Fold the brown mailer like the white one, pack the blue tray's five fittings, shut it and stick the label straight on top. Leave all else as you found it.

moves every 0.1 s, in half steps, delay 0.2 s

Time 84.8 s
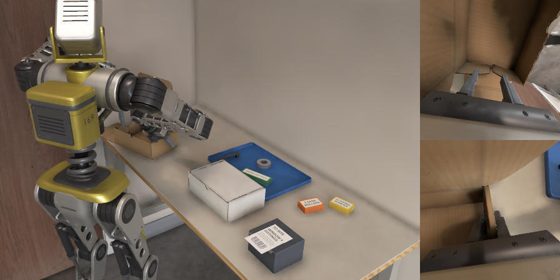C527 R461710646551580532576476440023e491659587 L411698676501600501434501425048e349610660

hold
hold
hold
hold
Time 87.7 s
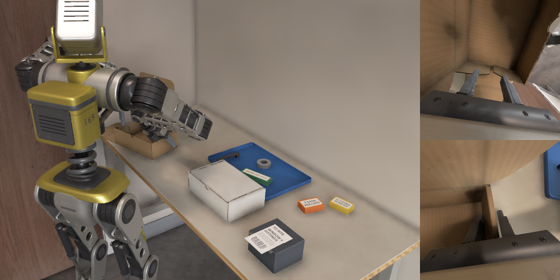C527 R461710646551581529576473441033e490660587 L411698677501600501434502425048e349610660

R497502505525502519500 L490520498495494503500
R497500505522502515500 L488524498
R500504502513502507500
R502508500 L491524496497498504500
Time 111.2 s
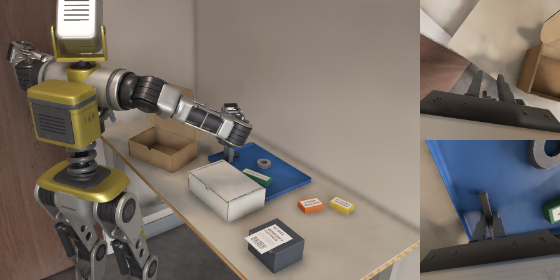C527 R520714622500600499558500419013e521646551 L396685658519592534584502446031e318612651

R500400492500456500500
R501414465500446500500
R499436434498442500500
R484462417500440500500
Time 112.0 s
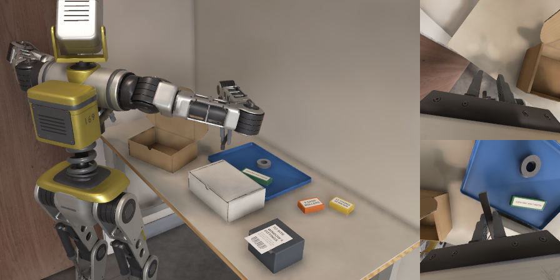C527 R514685603501600500597499476013e528628534 L396685658519592534584502446031e318613651

R383502483500446500500
R387500492500448502500
R395500504500448502500
R401500525500448500500e477550593
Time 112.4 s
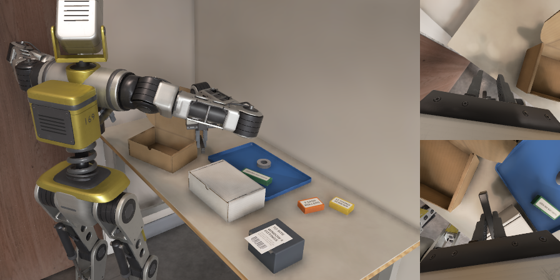C527 R490686599501600500598499518013e527631535 L396685658519592534584502446031e318613651

R405500544500450500500e468548610
R408500561500450500500e456540620
R409502565500448500500e451516623
R416514561500452500500e451506604
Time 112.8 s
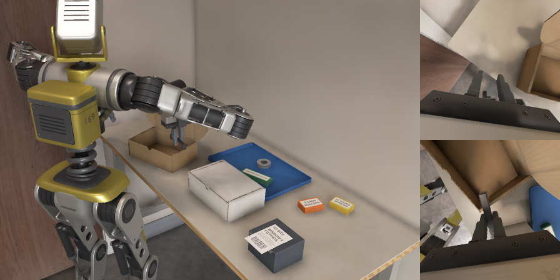C527 R468686606501600500584500555013e522642555 L396685658519592534584502446031e318613651

R429534551500460502500e453514574
R457562530500476502500
R485584513
R498590502
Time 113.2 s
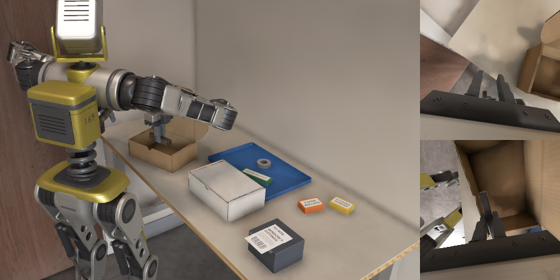C527 R451691618501600499561500579013e511645578 L396685658519592534584502446031e318613651

R500586498502500500500
R500570498
R500550500
R500526500
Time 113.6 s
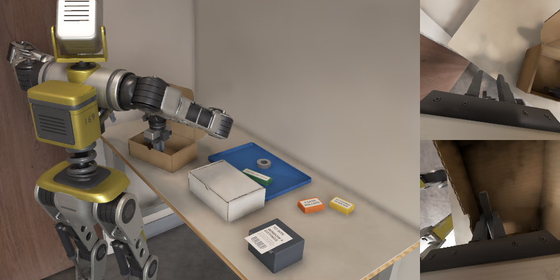C527 R451710619501600500560500580013e508653576 L396685658519592534584502446031e318613651

hold
hold
R500502498500500500510
R500502498500500500509
hold
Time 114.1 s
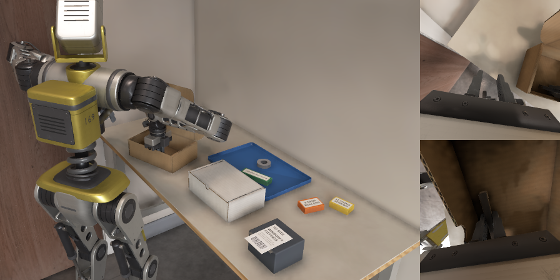C527 R451715619501600500560499580013e507655574 L396685658519592534584502446031e318613651

hold
R500478500
R500436500
R502406500
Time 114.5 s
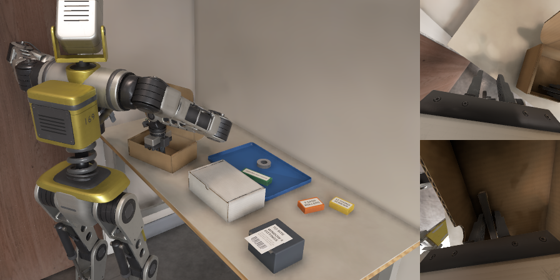C527 R451715619501600500560499580022e507655574 L396685658519592534584502446031e318613651

R502398498
R517412487
R543438468
R569464451500502500500
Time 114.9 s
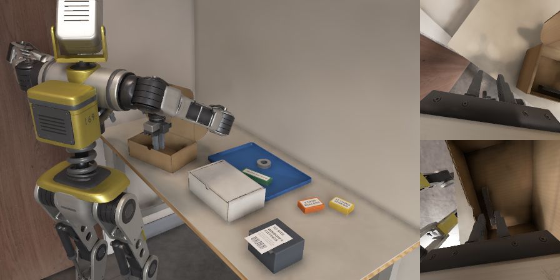C527 R451697619501600501560499580022e509649577 L396685658519592534584502446031e317613651

R584484439
R588496436
R586500440
R588500448498502500500
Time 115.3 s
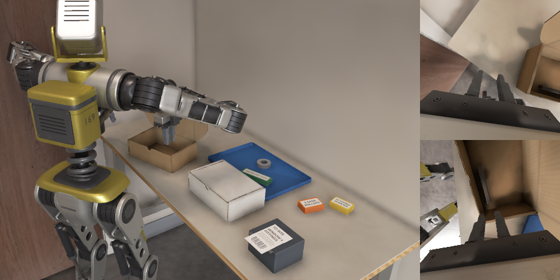C527 R464688609501600501560499580022e520642564 L396685658519592534584502446031e317613651

R594500460
R600500469500500500540
R606500478500500500500
R611500484
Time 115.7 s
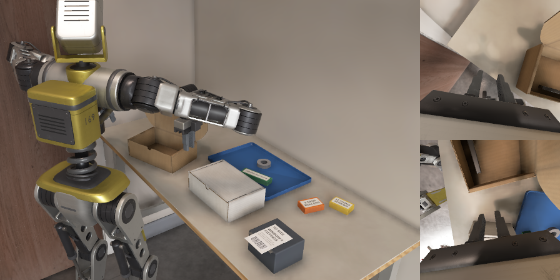C527 R484688597501600500561500579022e527631540 L396685658519592534584502446031e317613651

R619500485500502500500
R624500484
R624502484
R617502485
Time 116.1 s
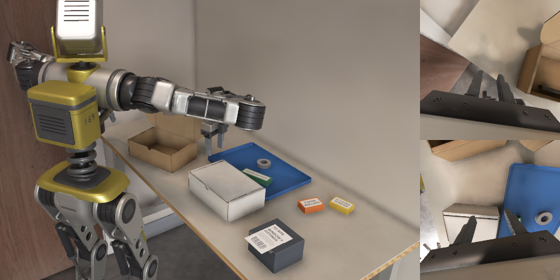C527 R509688593500600500562500579062e527619524 L396685658519592534584502446031e317613651

R611502485500502498500
R593514486
R565538491
R538558495
